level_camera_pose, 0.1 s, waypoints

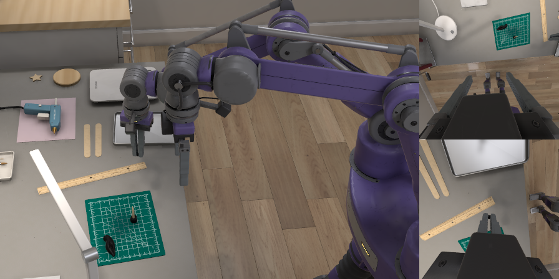R -149 1255 1350, 0 100 0, 98 0 -21, 6. L -22 963 1000, 0 100 0, -14 0 99, 80. Camera 1330, 3 66 75, 100 -4 0
R463814588500600500598500479006 L495741500500600500486500599080

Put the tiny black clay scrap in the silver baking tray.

R465815611500600501598500480008
